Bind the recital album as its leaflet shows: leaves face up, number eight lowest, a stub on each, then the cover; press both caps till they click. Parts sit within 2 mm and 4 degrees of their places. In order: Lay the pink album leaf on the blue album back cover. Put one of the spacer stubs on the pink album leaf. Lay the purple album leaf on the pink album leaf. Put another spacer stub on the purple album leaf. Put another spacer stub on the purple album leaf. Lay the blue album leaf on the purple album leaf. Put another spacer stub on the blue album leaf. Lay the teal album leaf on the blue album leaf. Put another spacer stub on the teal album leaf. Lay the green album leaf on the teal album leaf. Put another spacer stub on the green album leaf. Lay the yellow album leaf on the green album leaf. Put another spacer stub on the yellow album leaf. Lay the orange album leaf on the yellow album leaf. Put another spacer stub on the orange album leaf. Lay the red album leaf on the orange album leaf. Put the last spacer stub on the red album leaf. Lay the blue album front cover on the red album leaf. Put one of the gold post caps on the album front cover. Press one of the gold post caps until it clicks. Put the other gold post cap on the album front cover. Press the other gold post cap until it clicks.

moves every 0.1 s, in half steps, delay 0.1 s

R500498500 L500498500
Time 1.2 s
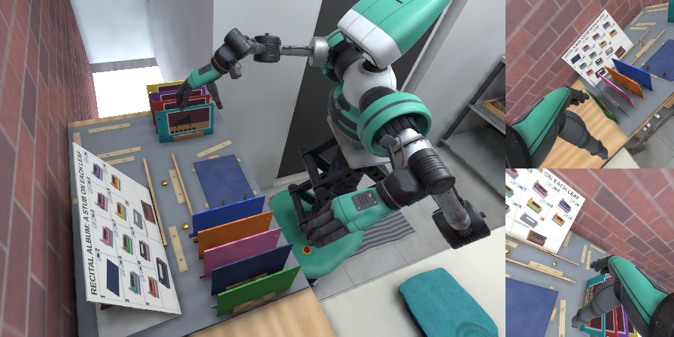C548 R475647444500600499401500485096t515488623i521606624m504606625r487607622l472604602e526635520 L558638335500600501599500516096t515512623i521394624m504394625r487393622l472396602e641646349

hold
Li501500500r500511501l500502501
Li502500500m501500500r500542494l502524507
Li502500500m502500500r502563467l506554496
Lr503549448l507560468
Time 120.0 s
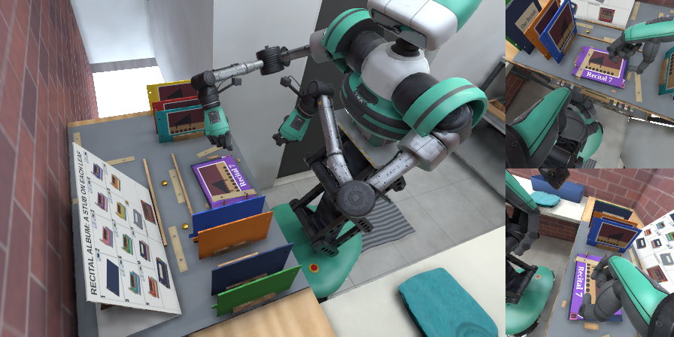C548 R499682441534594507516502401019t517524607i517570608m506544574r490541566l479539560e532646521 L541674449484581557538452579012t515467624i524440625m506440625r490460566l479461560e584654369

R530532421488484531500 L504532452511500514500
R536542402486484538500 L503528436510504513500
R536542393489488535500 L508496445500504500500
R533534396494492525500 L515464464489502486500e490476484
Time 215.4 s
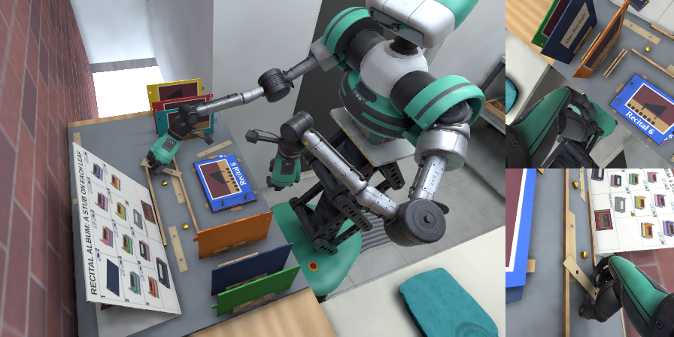C548 R439710432458590511471498404019t517523606i517570608m506544574r490540566l479539560e535654493 L531667397492577564491436576009t515465624i524441625m506441625r490460566l479461559e601632339

hold
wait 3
R501498501t500505500i500495500
hold
Rt501504500i501495500
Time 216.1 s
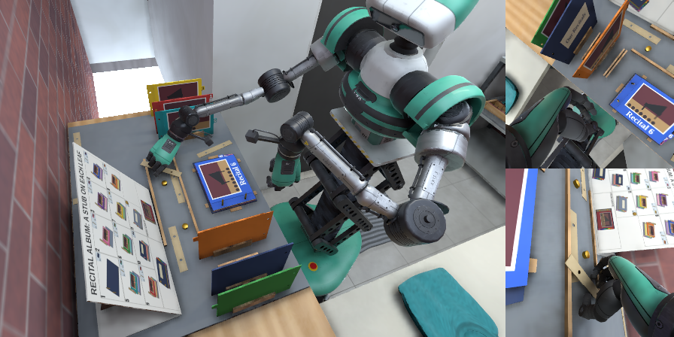C548 R439710432458590511471498404017t517524606i517569608m506544574r490540566l479539560e535654492 L531667397492577564491436576009t515465624i524441625m506441625r490460566l479461559e601632339

Rt501502500i501495500
Ri501495500
Rt500502500i500495500
Rt500499500i500499500
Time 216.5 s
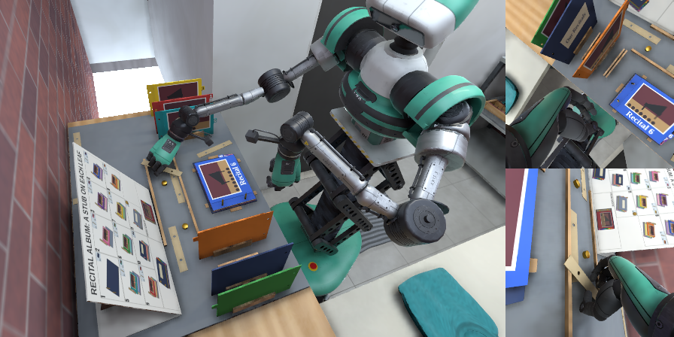C548 R439710432458590511471498404010t518528606i518562608m506544574r490540566l479539560e535654492 L531667397492577564491436576009t515465624i524441625m506441625r490460566l479461559e601632339

Rt500502499i500497498m500500499r500500499l500500499
Rt500506498i501495497m500500497r500500497l500500497
Rt500507497i501493496l501500497
Rm500500497r500500497
Ri501492497m500500497r500500497l501501498
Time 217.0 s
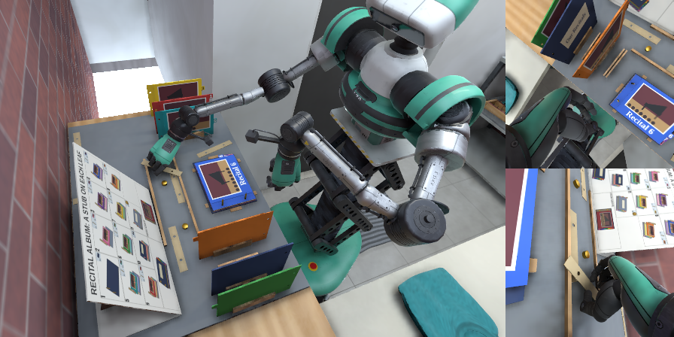C548 R439710432458590511471498404009t517529607i518562608m506544571r490540563l479539557e535654492 L531667397492577564491436576009t515465624i524441625m506441625r490460566l479461560e601632339

Rt500504498i501494498m500500497l500500498
Rt500502499i501495498m500500497r500500497l500500498
Rt500503498i501494497m500500497l500500498
R500496500i501494498m500500497r500501498l500501498 L501494507501508504500
